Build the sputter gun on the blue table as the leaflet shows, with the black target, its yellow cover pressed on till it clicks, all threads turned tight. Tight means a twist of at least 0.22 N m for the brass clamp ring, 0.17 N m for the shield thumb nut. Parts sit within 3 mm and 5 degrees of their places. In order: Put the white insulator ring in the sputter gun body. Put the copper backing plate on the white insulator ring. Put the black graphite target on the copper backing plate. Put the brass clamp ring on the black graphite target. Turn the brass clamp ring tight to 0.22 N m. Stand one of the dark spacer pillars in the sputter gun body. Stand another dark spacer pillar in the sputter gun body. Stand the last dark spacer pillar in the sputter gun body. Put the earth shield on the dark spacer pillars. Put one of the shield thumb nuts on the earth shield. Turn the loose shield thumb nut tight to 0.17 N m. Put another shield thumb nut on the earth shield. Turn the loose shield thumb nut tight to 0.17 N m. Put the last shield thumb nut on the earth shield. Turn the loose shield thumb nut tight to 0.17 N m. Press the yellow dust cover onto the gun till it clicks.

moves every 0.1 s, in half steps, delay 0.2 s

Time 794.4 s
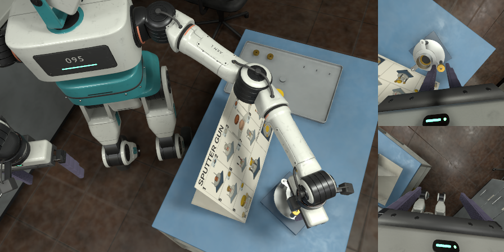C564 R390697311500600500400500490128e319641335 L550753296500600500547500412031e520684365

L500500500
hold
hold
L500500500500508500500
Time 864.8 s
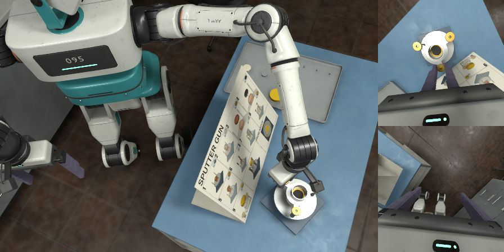C564 R390697311500600500400500490128e319641335 L545754320501600500408500460024e529652385

L498500502500618502500
L498500502500616502500
L500500502500616500500
L500500502500616500500
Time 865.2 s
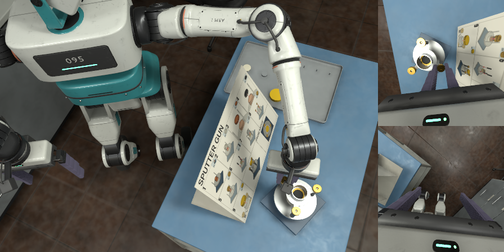C564 R390698311500600500400500490128e319641335 L545754320500600499411500545024e531655387

L500500502500616500500
L500500500500616500500
L500500500500616500500
L500500500500616500500
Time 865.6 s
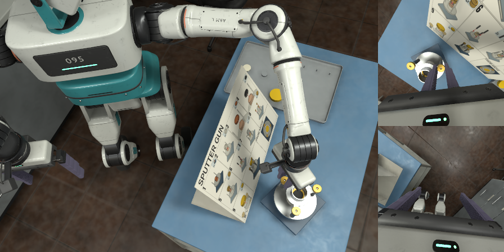C564 R390697311500600500400500490128e319641335 L544754320499600500477500597024e532657388

L500500500500616498500e497494494
L500500500500608498510
L500500500500568500507
L500500500500526500500
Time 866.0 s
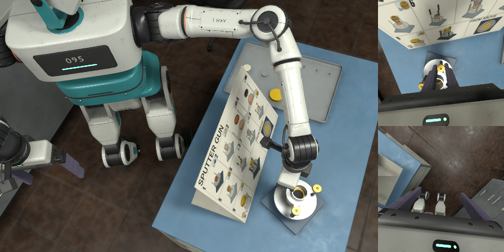C564 R390697311500600500400500490128e319641335 L545754320500600500558500582024e532657388

hold
hold
hold
L500500500500490500500
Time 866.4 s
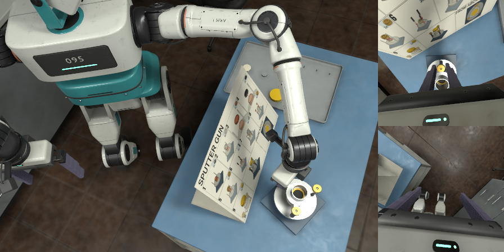C564 R390697311500600500400500490128e319641335 L544754320500600500567500574031e532657388

L500500500500450500500
L500500500500408500500
L500500500500388500500
L500500500500384500500
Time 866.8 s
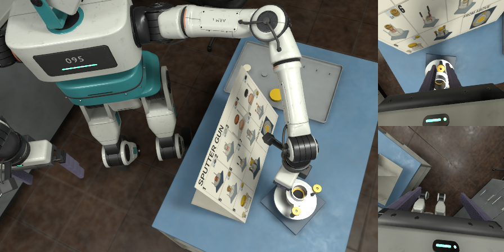C564 R390697311500600500400500490128e319641335 L544754320500600500536500593031e531656387

L500500500500384500500
L500500500500384500500
L500500500500384500500
L500498498500384500500
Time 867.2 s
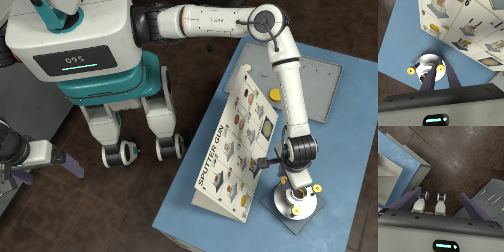C564 R390697311500600500400500490128e319641335 L544754320500600500452500588031e529653386

L500500500500384500500
L500500500500384500500
L500500500500384500500
L502500500500384500500
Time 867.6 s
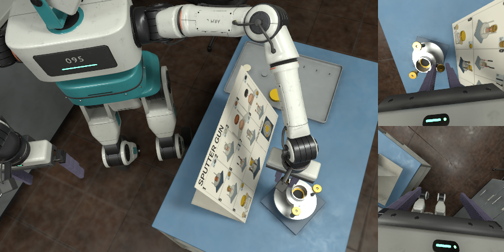C564 R390697311500600500400500490128e319641335 L544754320500600500405500530031e528650383

L500500500500384500500
L500500500500384500500
L500500500500384500500
L500500500500384498500
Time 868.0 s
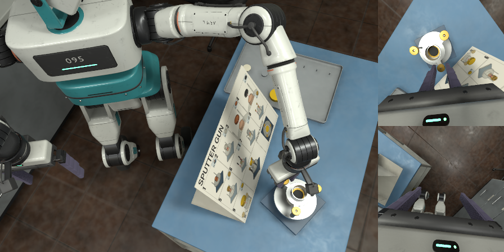C564 R390697311500600500400500490128e319641335 L544754320500600500416500446031e524646380

L500500500500384500500
L500498500500384500500e486490486
L500500500502384500500e495498495
L500500502500384500500e500500498
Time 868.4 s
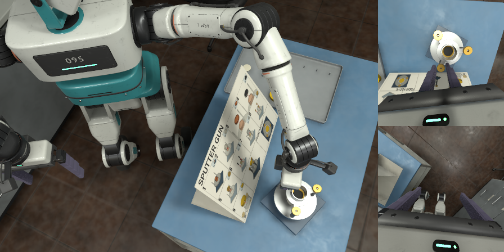C564 R390697311500600500400500490128e319641335 L545754320500600500499500400031e519642375

L500500502500384500500e498498498
L500500500500392500482e500500500
L500500500500432500500
L500500500500476500500
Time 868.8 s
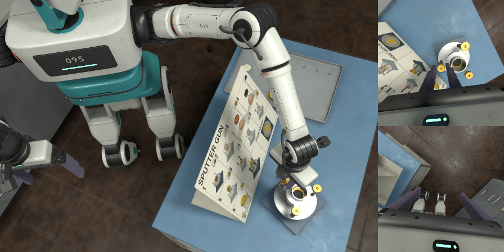C564 R390697311500600500400500490128e319641335 L545754320500600500574500433031e519642375

L500500500
hold
L500500500500500500500
L498500500500508500500
L498500500500548500500
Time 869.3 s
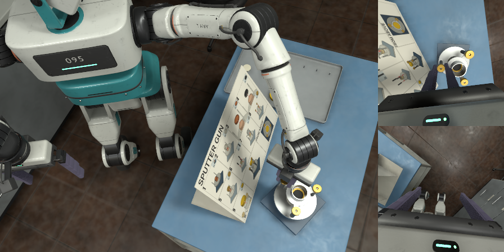C564 R390697311500600500400500490128e319641335 L545754320500600500581500441024e519641375

L498500500500592500500
L498500500500614500500
L498500500500618500500
L498500500500616500500
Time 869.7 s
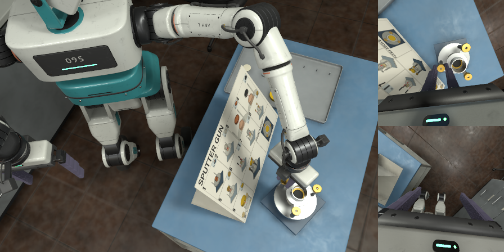C564 R390698311500600500400500490128e319641335 L545754320501600500547500412024e522644378

L498500500500616500500
L498500500500616502500e521526522
L498500500500616502500
L498500500500616500500
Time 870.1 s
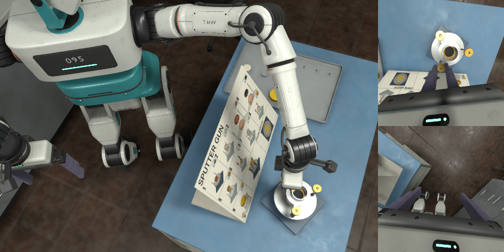C564 R390697311500600500400500490128e319642335 L545754320501600500462500408024e526648382

L498500500500616500500
L498500500500616500500
L498500500500618500500
L500500500500618500500
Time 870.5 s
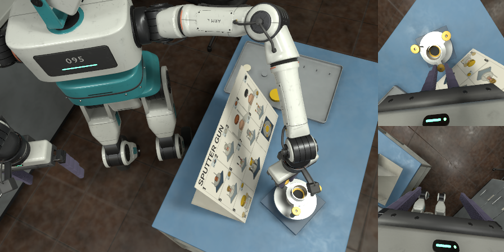C564 R390697311500600500400500490128e319642335 L545754320501600500405500470024e529652385

L500500502500616500500
L500500502500616500500
L500500500500616500500
L500500500500616500500e507516507
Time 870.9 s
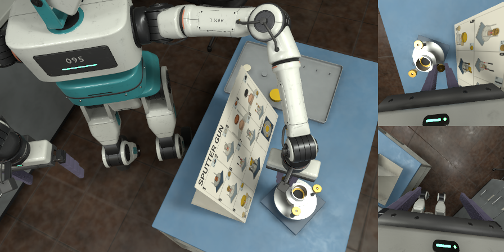C564 R390697311500600500400500490128e319642335 L545754320500600499416500554024e530655387

L500500500500616500500
L500500500500610500500e500500500
L500500500500602500500
L500500500500592500500
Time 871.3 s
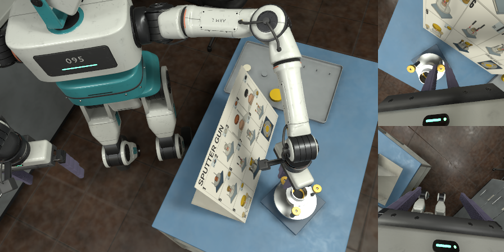C564 R390697311500600500400500490128e319641335 L545754320500600500487500599025e531657388

L500500500500584500500
L500500500500572498500
L500500500500556498500
L500500500500532500500
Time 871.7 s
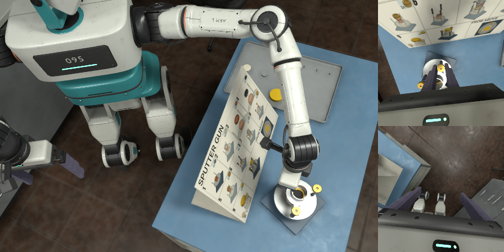C564 R390698311500600500400500490128e319641335 L545754320499600500550500586025e532657388

L500500500
hold
hold
L500500500500500500510
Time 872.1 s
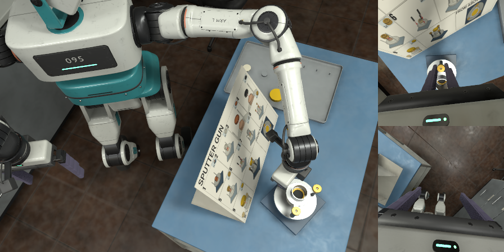C564 R390697311500600500400500490128e319641335 L545754320500600500567500574024e532658388

L500500500500500500508
hold
hold
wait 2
L500492500
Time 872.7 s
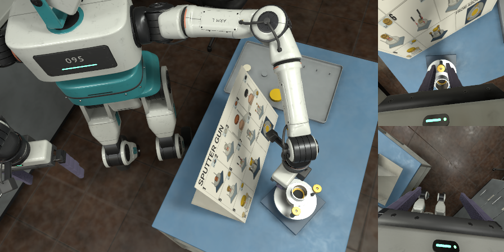C564 R390697311500600500400500490128e319641335 L545754320500600500567500574032e532658388

L500476502
L506460515500490500500
L515446539500472500500
L526458567500454500540
